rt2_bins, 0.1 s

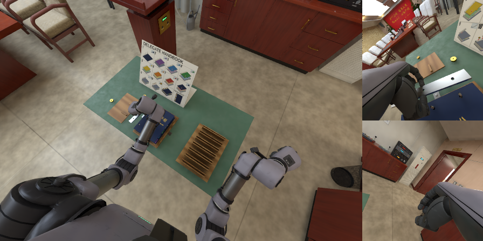R 477 -337 224, 31 -26 -91, 70 -59 41, 15, tips 15 31 125, 22 61 125, 5 62 125, -12 62 121, -31 63 110. L 422 405 97, 1 -1 -100, 0 -100 1, 9, tips 15 -29 108, 22 -60 110, 5 -45 63, -12 -43 55, -28 -40 51. Base. Camera 212 25 807, 35 17 -92, 43 -90 0

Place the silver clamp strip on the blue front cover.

0 128 128 128 128 128 128 215 128 128 128 128 128 128 128 128 128 128 128 128 128 128 128 128 126 126 129 129 131 255 128 128 128 128 128 128 128 128 128 128 128 128 128 128 128 128 128 128
